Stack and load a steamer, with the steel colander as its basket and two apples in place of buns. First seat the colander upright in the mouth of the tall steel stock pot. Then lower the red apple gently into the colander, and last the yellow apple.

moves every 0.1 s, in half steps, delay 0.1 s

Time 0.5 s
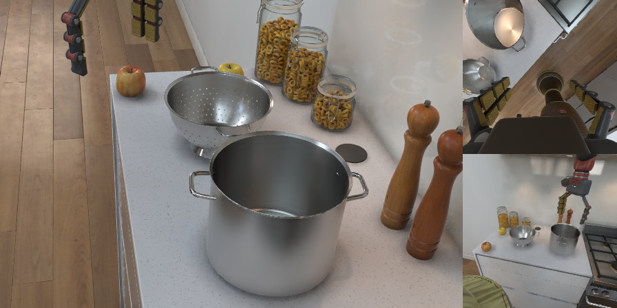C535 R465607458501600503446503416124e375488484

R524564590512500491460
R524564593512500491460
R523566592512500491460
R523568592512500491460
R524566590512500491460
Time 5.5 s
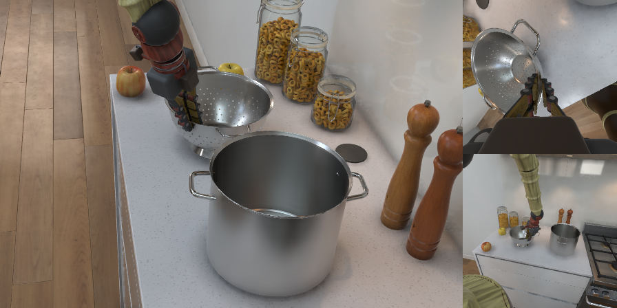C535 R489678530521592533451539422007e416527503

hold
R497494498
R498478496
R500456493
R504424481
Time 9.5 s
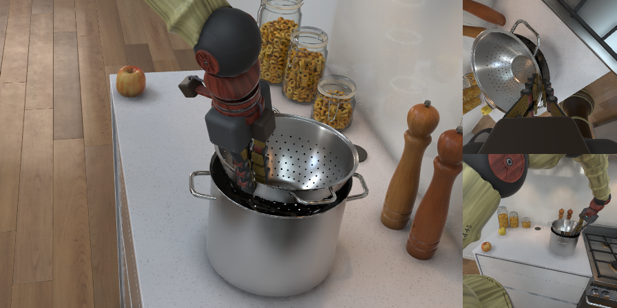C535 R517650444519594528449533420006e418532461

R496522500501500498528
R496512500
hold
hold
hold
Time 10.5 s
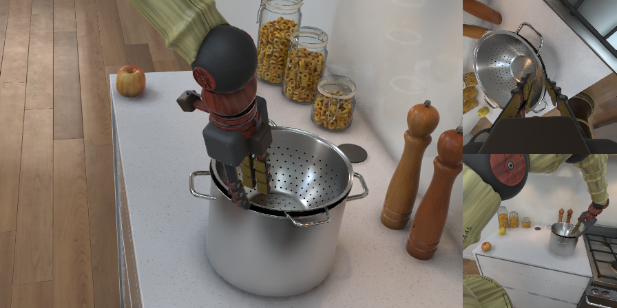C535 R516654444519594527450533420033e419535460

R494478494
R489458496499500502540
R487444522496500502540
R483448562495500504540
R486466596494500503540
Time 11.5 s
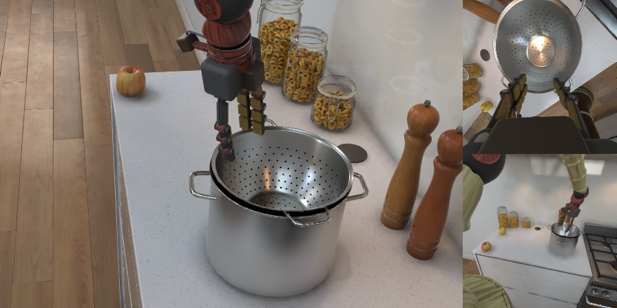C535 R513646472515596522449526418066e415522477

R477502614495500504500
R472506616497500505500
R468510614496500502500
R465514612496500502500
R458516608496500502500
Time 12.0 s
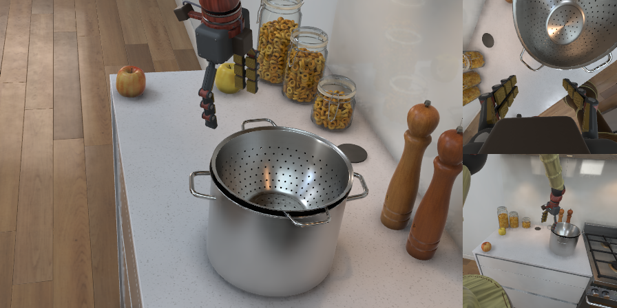C535 R507648501512598517448521418104e413518493

R455518606498498503500
R447522603497498505500
R444522599495500504500
R440524599
R438526598496500502500
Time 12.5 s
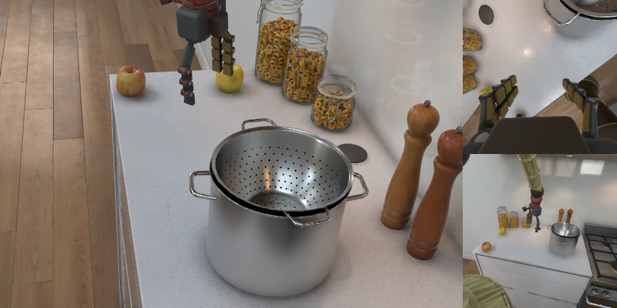C535 R496654528509599513447516417104e410516508

R438526598496500502500
R438526598495500504500
R438526598497500505500
R439526596497498505500
R439528596498498503500
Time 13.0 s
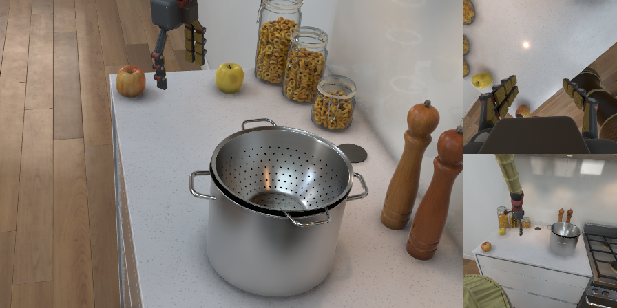C535 R481661553507599508446511416104e407517523

R439526596496500502500
R438526598496500502500
R438526598498500503500
R438528598498500503500
R439526596497500505500
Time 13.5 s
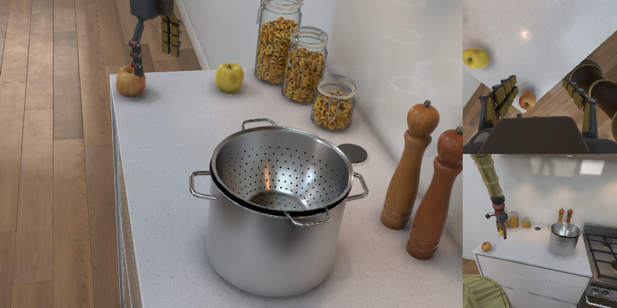C535 R466669578504600504447506416104e403521539

R439526596495500504500
R440528595496500502500
R448540581499500502500
R460550560499500502500
R477544531
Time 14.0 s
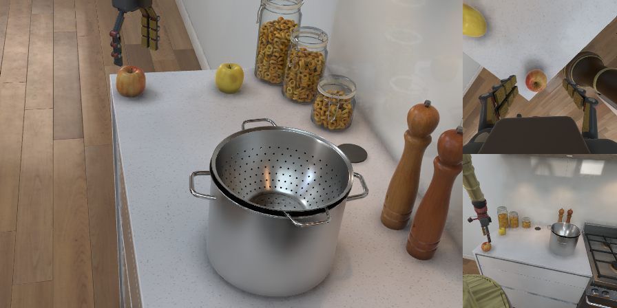C535 R452678602501600500446500416104e399529556

R489532510
R496514500
hold
hold
hold
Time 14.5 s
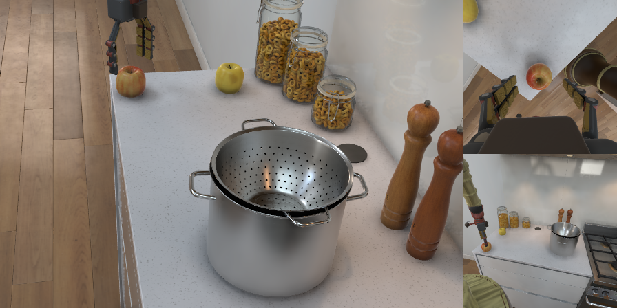C535 R449686606500600500446500416104e399535560

hold
R500514500500500500494
R500530500
R498544499
R499544502
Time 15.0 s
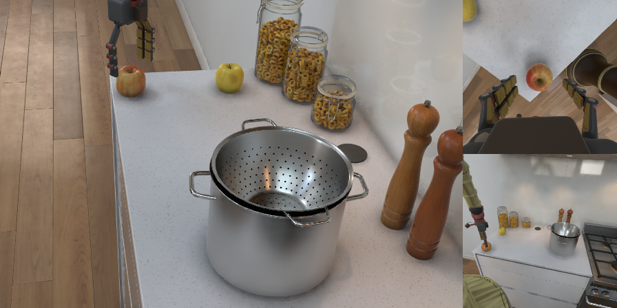C535 R449689606500600500446500416104e401537561

R498540499
R497530498
R497514498
hold
hold
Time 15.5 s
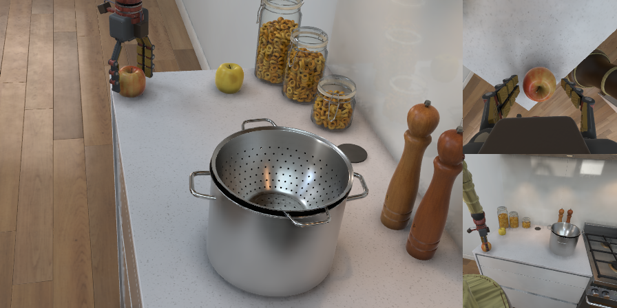C535 R449698606500600500446500416098e403544564

hold
hold
R497496501500500500460
R497496501500500500460
R498496499500500500460
R497496498
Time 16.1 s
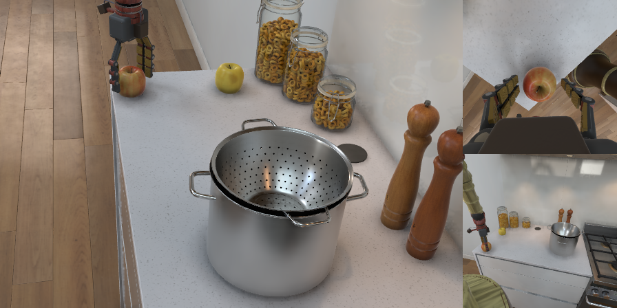C535 R449698606500600500446500416098e403544564

hold
R496496500500500500460
R497496501500500500460
R498496499500500500460
R498496499500500500460
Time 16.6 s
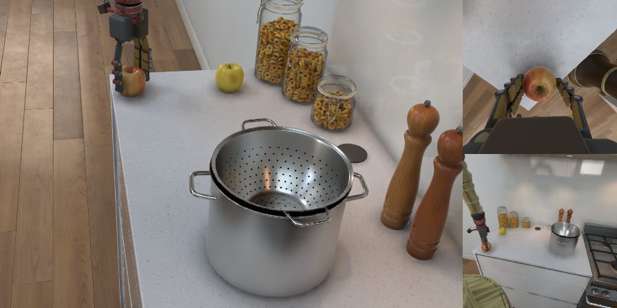C535 R449698606500600500446500416072e403544564

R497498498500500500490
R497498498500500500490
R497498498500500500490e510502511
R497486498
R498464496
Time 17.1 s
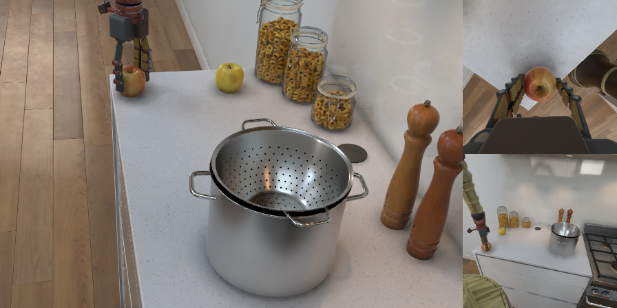C535 R449698606500600500446500416070e403544564

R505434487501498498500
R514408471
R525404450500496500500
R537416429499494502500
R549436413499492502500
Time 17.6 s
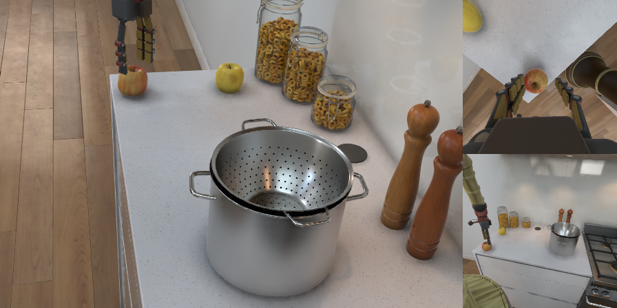C535 R453680599501600501448501414071e401531557

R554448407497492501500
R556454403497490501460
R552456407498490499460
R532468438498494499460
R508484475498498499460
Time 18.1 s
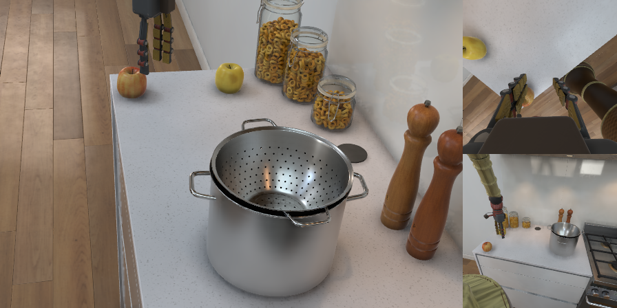C535 R467669576500600501455501411061e405522541

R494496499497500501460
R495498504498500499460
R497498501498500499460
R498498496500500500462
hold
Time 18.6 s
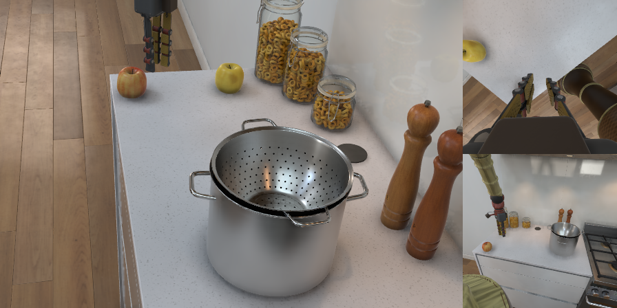C535 R468668575500600500455500411025e405521539

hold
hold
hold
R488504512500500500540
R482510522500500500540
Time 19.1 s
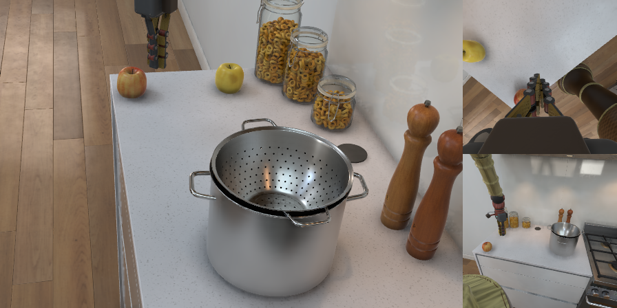C535 R468668575500600500455500411000e405522539

R478514529500500500540
R480512530500500500540
R478512529500500500540
R478512529501500498540
R478514529501500498540
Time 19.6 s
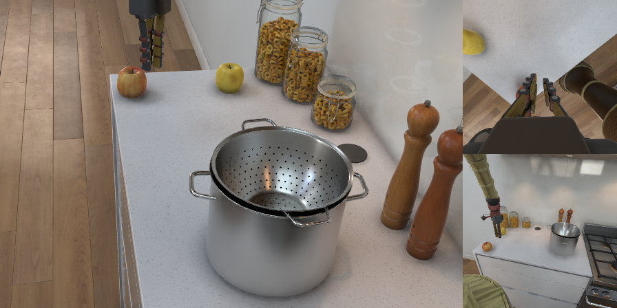C535 R463672582500600500455500411019e404524544

R478514529500500500540
R478514529500500500540
R480514530500500500540
R480514530501500498540
R478514529502500501540
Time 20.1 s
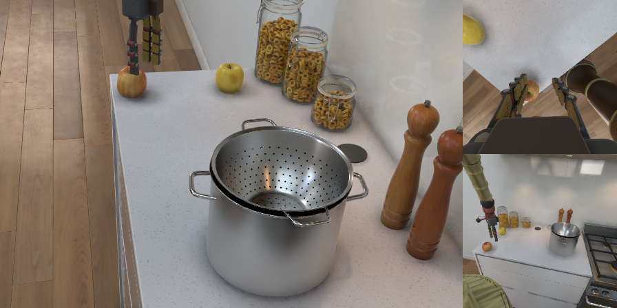C535 R459677590500600499455499411063e403527549

R477514528502500501536
R478514529
R480512530
R480512530
R478514529
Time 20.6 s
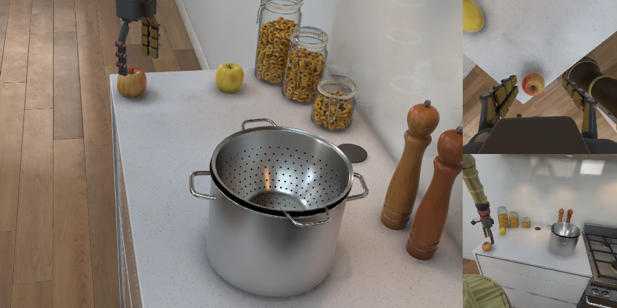C535 R454681598500600500455500411104e402530554

R478516529501500498494
R481522524
R485528521
R488542512
R494552506500500500500
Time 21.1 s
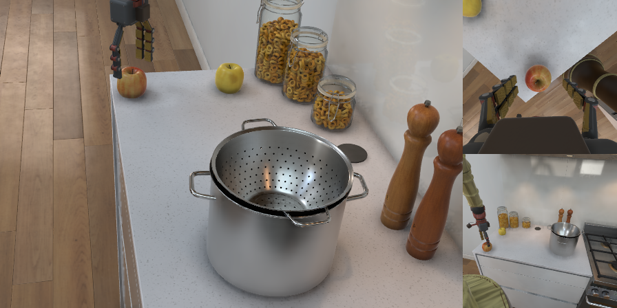C535 R450688604500600500455500411103e401535560

R496552500
R497540501
R497520498
hold
hold
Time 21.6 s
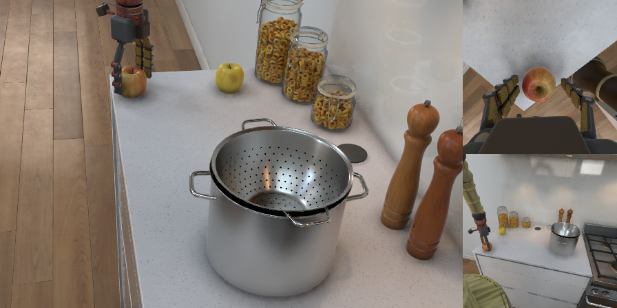C535 R450698605500600500455500411098e404544563

hold
hold
R497498501500500500460
R497496501500500500460
R497496501500500500460
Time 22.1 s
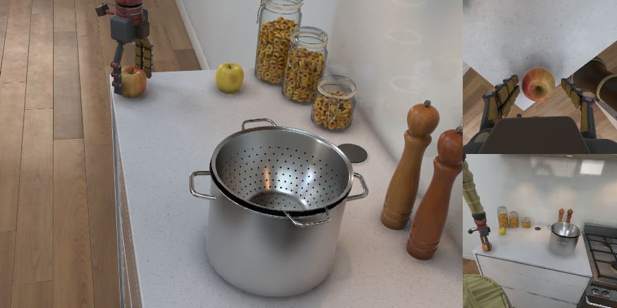C535 R450698605500600500455500411098e404544563

hold
R497496498
R497496498500500500460
R497496498500500500460
R498496499500500500460
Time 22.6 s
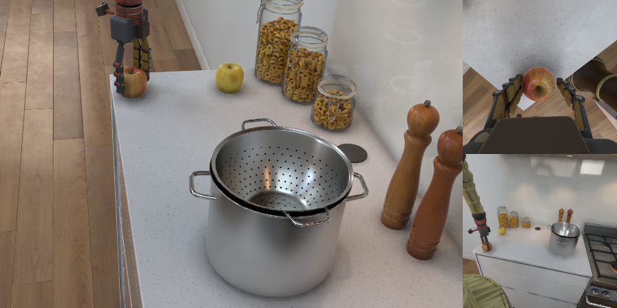C535 R450698605500600500455500411074e404544563

R497498498500500500460
R497498498501500498490
R497498498501500498490
R498498499500500500490
R498486499
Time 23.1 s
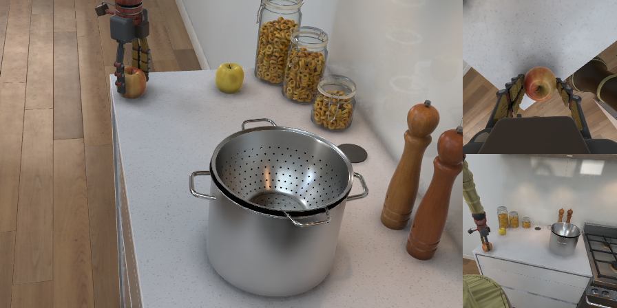C535 R450698605500600500455500411070e404543563

R499464497
R505434487
R512408472500498500500
R525404450500496500500
R538414432500492500500
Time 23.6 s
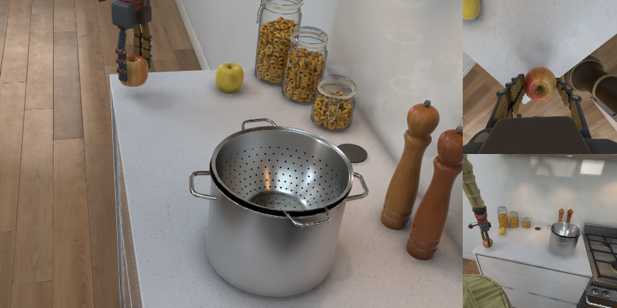C535 R452685601500600501456501410070e402535559

R548432414497492501500
R553444408497492501500
R555452405498492499500
R554454404498490499500
R554452404498490499500
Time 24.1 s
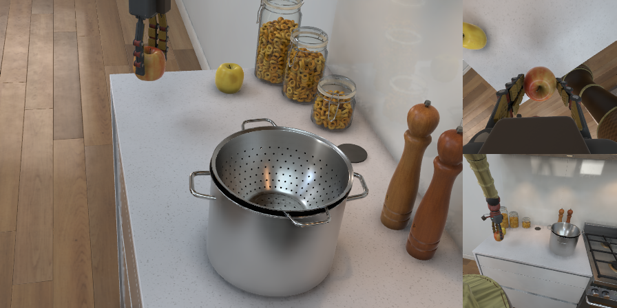C535 R465671579500600501462501407070e404524543

R552452403498492499500
R554450404498492499500
R552452403498492499500
R554452404498490499500
R554452404498490499500
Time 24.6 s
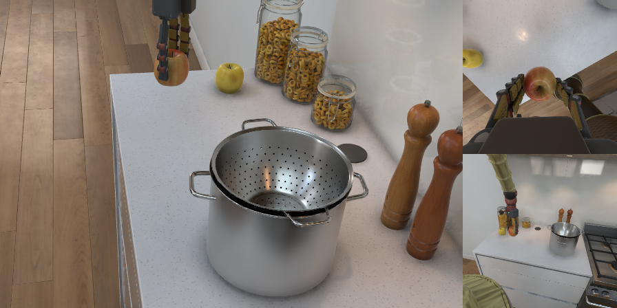C535 R479660555500600501470501405070e407518528

R555452402498492499500
R553454401498492499500
R553456401498492499500
R553456401498492499500
R550464399498492499500
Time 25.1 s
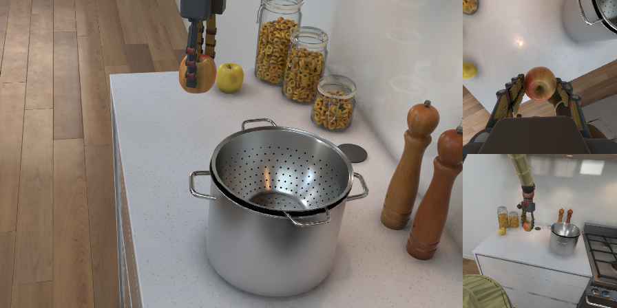C535 R494649530500600500478501403070e410516515

R551468397498490499500
R549472396500490500500
R548474394500492500500
R546480393498492499500
R546484393498492499500
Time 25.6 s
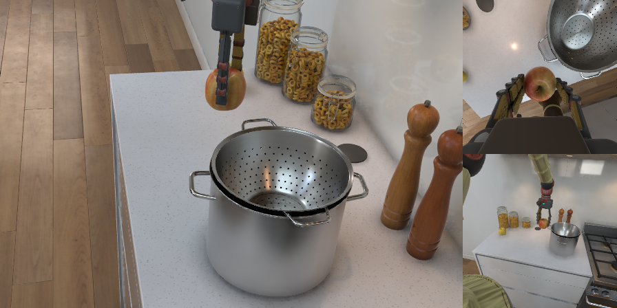C535 R507642504500600501485501401070e416519502

R545490392498492499500
R543494391498492499500
R539496393498492499500
R536498403499492497500
R527496421499494497500
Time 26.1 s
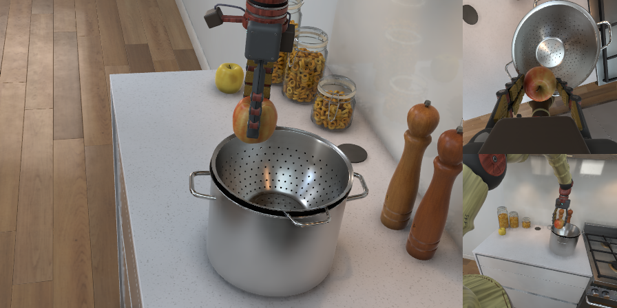C535 R520642477499600501493501400070e423528488

R517496447498496499500
R509494473
R501496491498498499500
hold
hold
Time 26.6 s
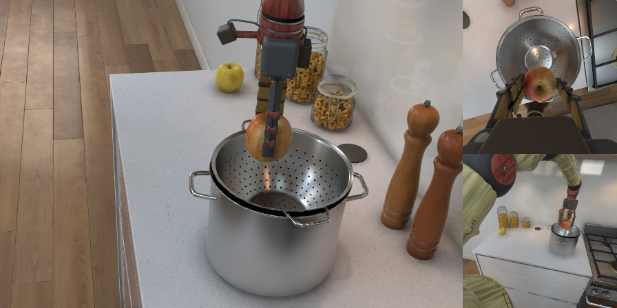C535 R524642467500600500496500400070e426533483

hold
R497518498
R497546498
R496582500
R497596498
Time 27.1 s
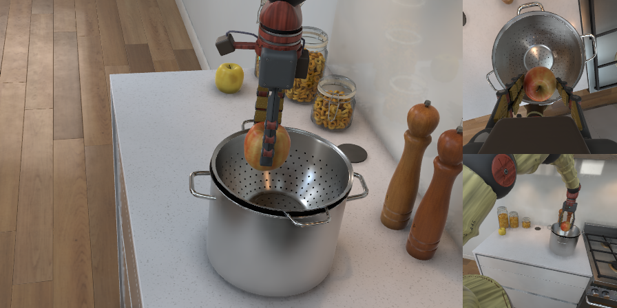C535 R524648467499600500496500400070e427536482

R496596500
R496578500
R495554501
R494536499
R496522500
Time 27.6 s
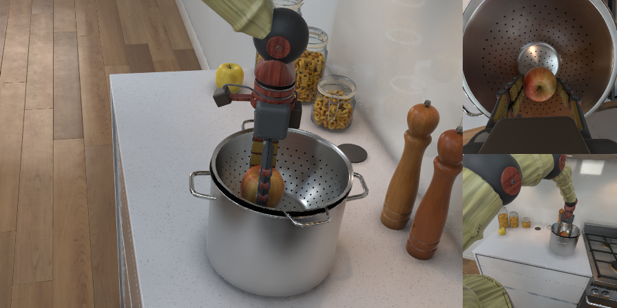C535 R524670467499600500496500400070e432547481

R496520500501500498513
R496512500
hold
R496498500
hold
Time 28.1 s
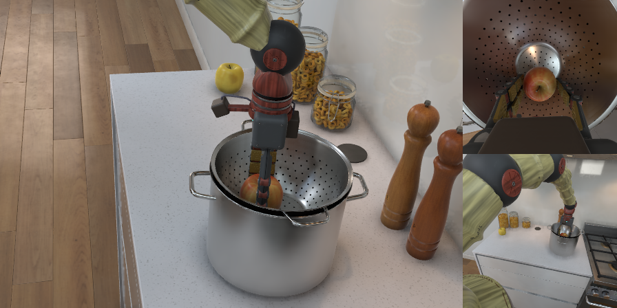C535 R524673467500600500496500400075e433550481

hold
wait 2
R497474498
R497448498
R498412499
R495394504498500499521
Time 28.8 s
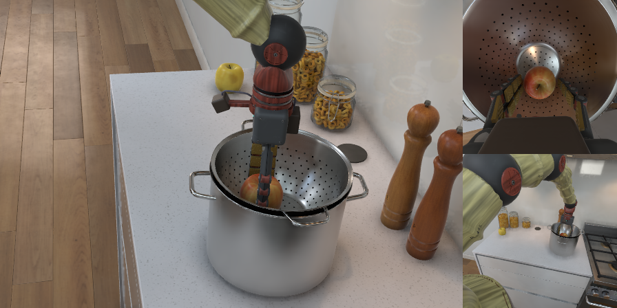C535 R524669467500600500496500400083e432547481

R498384515499498497500
R498394536499496497500
R502428568500496496500
R502466600501496498500
R502496619501496498500
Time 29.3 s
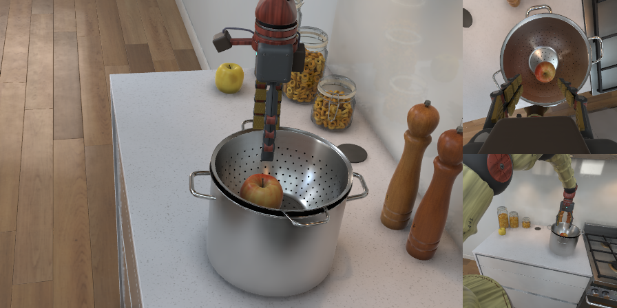C535 R524645474503600500498500400084e426533486

R504502620500496496500
R500504618500496496500
R495506615502496497500
R491512615502496497500
R491518615502496497500
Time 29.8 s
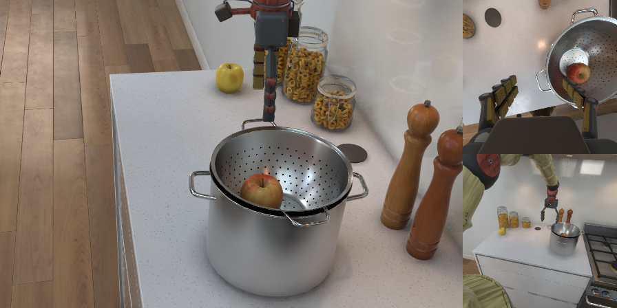C535 R525646504506600500501500400104e425531501

R488522616500496496500
R485524616500496496500
R484526615503496495500
R483526613503496495500
R479528611
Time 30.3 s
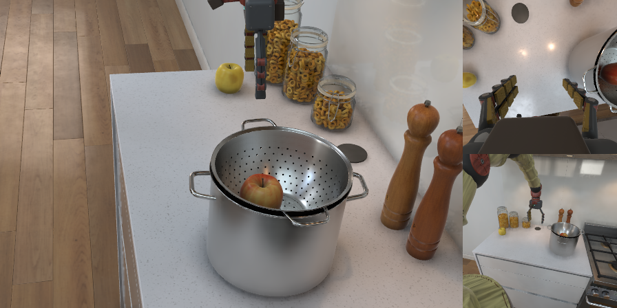C535 R523653534509600500504500400104e424533516

R481528612500496496500
R480530613500496496500
R480530613503496495500
R483528613503496495500
R483526613
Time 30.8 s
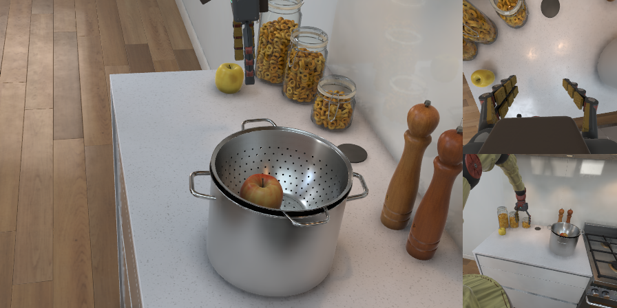C535 R518661563512599501507500400104e423539531

R481528612500496496500
R480528613500496496500
R480530613503496495500
R481528612503496495500
R482528610503496495500
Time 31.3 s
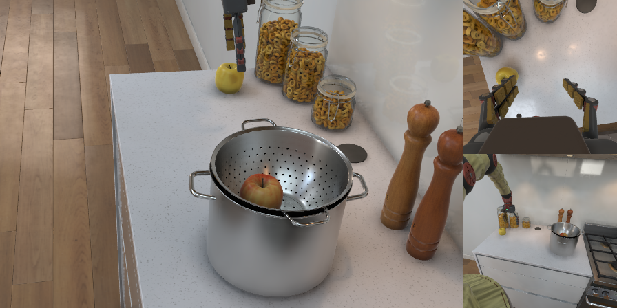C535 R515670592515599501510500401104e422550546

R483528608500496496500
R483540592502496497500
R485550573502498497500
R489546538
R495530513
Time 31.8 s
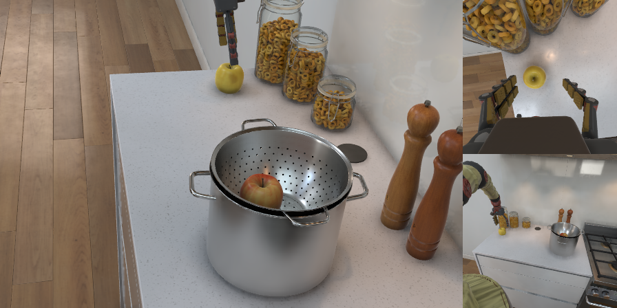C535 R511680617517598502513499401104e420566560

R497512498
hold
hold
R496496500
hold
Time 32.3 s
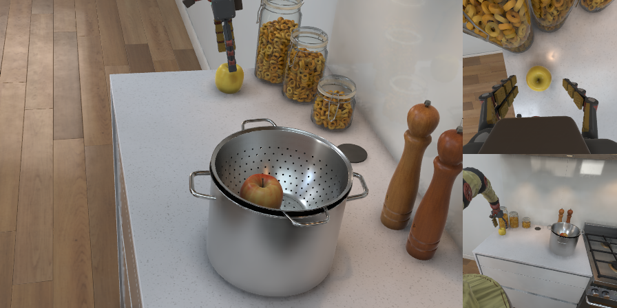C535 R511685619518598502513500401104e420570561

R497506501500500500494
R498522499
R497538498
R497546498
R496544500
